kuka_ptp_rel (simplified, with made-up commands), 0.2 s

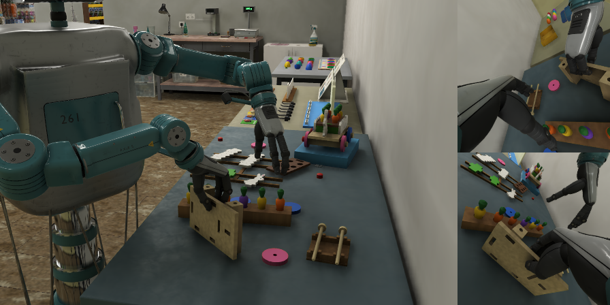R joints 66 6 -76 87 61 -61 -3, 429 121 954, 3 0 -100, 21 98 1, 4, tips 16 41 122, 24 60 125, 7 59 124. L joints 51 70 -47 120 66 -62 21, 461 289 1024, 0 0 -100, -91 42 0, 96, tips 15 12 123, 21 -106 124, 4 -106 125. Torso joints 362. Base. Camera 1097 -557 1403, -64 70 -32, 74 67 0

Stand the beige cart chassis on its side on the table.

R: PTP_REL {A1 -0.41, A2 0.28, A3 -0.18, A4 0.18, A5 -0.30, A6 0.34, A7 -0.05}
R: GRIP(0.0)
L: PTP_REL {A1 0.03, A2 -0.01, A3 0.00, A4 0.16, A5 -0.10, A6 -0.11, A7 0.16}
